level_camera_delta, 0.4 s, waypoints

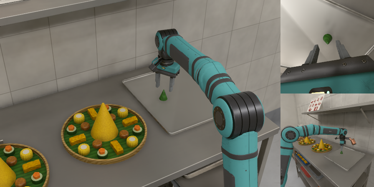R 118 954 1377, 0 100 0, -88 0 48, 52. Base. Camera 1023, 1 58 81, 100 -2 0

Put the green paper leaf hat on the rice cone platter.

R500548500500499500497 B500500500
